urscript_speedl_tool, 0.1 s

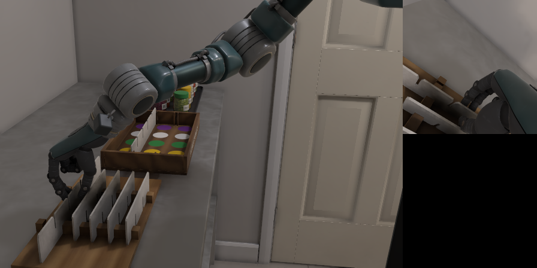R -221 390 705, -1 100 0, -100 -1 8, 12, tips 15 33 124, 24 61 125, 6 60 126, -10 41 66, -21 39 60. Base. Camera 446, 1 36 93, 100 -3 0

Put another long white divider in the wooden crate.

speedl(in_tool([0.000, 0.000, 0.000, 0.00, 0.00, 0.00]), a=5)
rq_move(247)
set_thumb([0.000, 0.010, 0.000])
set_index([0.000, -0.010, 0.000])
set_middle([0.000, -0.010, 0.000])
set_ring([0.000, 0.000, 0.000])
set_little([0.000, 0.000, 0.000])
set_base([0.000, 0.000, 0.00])
